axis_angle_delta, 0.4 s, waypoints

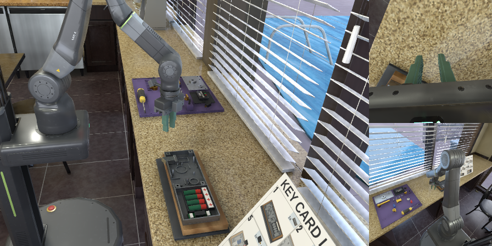R 466 -179 946, 0 -1 -100, 77 63 0, 26. Base. Camera 261 -1140 1544, 23 83 -51, 97 -24 5

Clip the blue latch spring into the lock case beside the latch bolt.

position: 2.7 15.3 0.0; rotation: 0.02 0.00 1.00 16.4
base: 0.0 0.0 0.0
